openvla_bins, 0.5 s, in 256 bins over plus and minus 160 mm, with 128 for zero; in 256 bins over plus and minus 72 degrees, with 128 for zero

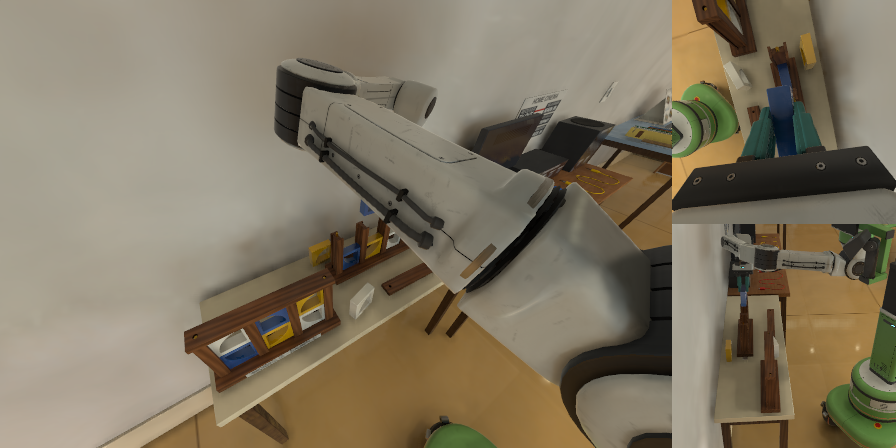R 109 -96 619, -34 81 48, -45 -58 67, 26. Base. Head -60 41. Camera 643, 0 -75 -66

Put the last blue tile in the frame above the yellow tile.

135 139 149 127 125 125 4 128 128 128 128 128
